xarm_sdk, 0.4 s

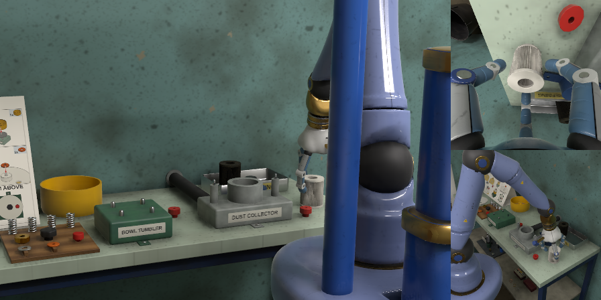R 472 -82 62, 24 -5 -97, 47 88 7, 68, tips 0 -42 146, 36 21 146, -36 21 146. Base. Camera -1069 747 521, 91 -36 -22, -36 -93 1
arm.set_servo_cartesian([472.2, -82.0, 62.3, 175.7, 13.8, 151.1])
arm.set_gripper_position(408)
arm.move_thumb(0.0, -42.5, 146.4)
arm.move_index(36.1, 20.7, 146.5)
arm.move_middle(-36.3, 21.4, 146.4)
base.move(0.0, 0.0, 0.0)

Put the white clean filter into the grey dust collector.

arm.set_servo_cartesian([472.2, -81.9, 62.3, 175.7, 13.8, 151.1])
arm.set_gripper_position(306)
arm.move_thumb(0.0, -33.3, 146.4)
arm.move_index(28.8, 16.5, 146.5)
arm.move_middle(-29.1, 17.0, 146.5)
base.move(0.2, 0.0, 0.0)
